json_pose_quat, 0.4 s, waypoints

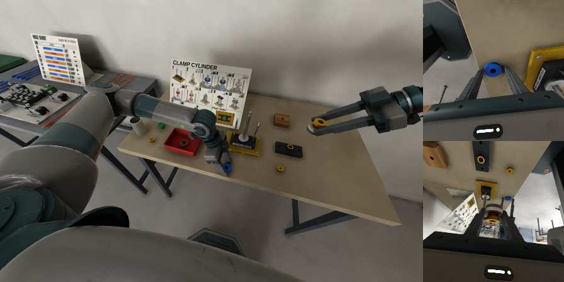R 549 -228 241, 1 74 -67, -100 1 0, 47. L 444 38 17, 0 -37 -93, 100 -1 0, 64. Base. Head 16 51. Camera 129 19 583, 60 17 -78, 27 -96 0
{"right": {"position": [0.549, -0.228, 0.241], "rotation": [0.287, -0.643, 0.650, 0.283], "gripper": 0.047}, "left": {"position": [0.444, 0.038, 0.017], "rotation": [0.133, 0.696, 0.692, -0.135], "gripper": 0.064}, "base": [0.000, 0.000, 0.000], "head": [0.273, 0.891]}

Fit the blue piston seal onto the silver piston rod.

{"right": {"gripper": 0.037}, "left": {"position": [0.443, 0.037, 0.018], "gripper": 0.037}, "head": [0.272, 0.891]}
